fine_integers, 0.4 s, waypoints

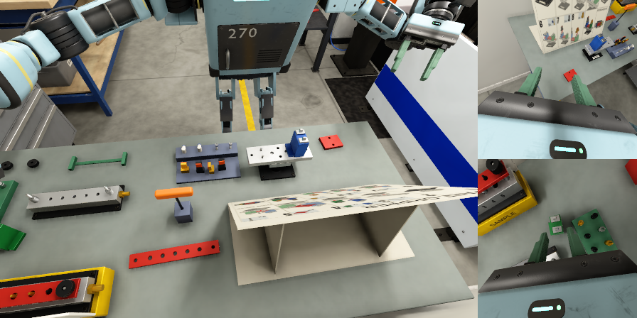R 614 -665 108, 52 -15 -84, -26 -97 1, 37. L 408 333 228, 63 -45 -64, -58 -81 0, 60. Base. Camera 858 -165 566, -56 9 -82, 12 99 2
61357,-66491,10807,29107,-3806,8454,3673,40807,33268,22796,25015,-8042,11801,5958,0,0,0

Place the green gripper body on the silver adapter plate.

61916,-66573,9959,29101,-3802,8466,3673,40818,33265,22787,25016,-8050,11796,5958,-19,-18,2
